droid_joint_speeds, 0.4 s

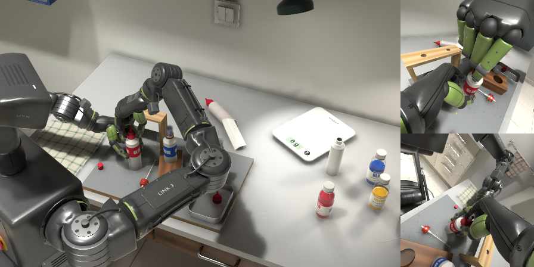R joints 89 9 -77 79 118 -82 -57, 399 85 149, 0 0 -100, -61 79 0, 11, tips 15 29 124, 15 65 125, 7 45 63, -10 43 56, -22 42 51. L joints 74 69 -93 131 46 -25 95, 402 90 75, -7 -76 -64, -100 10 0, 19, tips 15 -23 124, 15 -69 125, 7 -45 63, -10 -43 56, -22 -42 51. Torso joints 273. Base. Camera -291 -846 1187, 53 51 -67, 69 -72 0

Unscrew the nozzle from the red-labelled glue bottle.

[0.00, -0.01, 0.01, -0.03, 0.01, -0.03, -0.05, 0.92, -0.001, -0.016, 0.005, -0.003, 0.017, 0.007, 0.000, 0.000, 0.003, 0.001, 0.001, 0.002, 0.000, 0.000, 0.000, 0.00, 0.00, 0.00, 0.00, 0.00, 0.00, 0.00, 0.96, 0.000, 0.000, 0.000, 0.000, 0.000, 0.000, 0.000, 0.000, 0.000, 0.000, 0.000, 0.000, 0.000, 0.000, 0.000, 0.000, 0.000, 0.000, 0.000]
